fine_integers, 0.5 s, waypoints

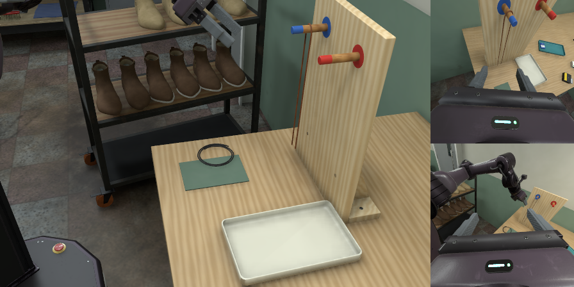R 315 77 1292, 10 98 -18, 95 -4 31, 110. L 517 425 1173, 71 32 -63, 45 -89 6, 64. Camera 1033 -236 1528, -52 61 -60, 76 64 0
31524,7723,129179,-12473,-15487,-13969,11000,51694,42455,117282,-26305,-6725,-12671,6418

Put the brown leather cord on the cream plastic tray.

31446,7706,129182,-12451,-15493,-13988,11000,61565,43060,114011,-23580,-10361,-10973,6418
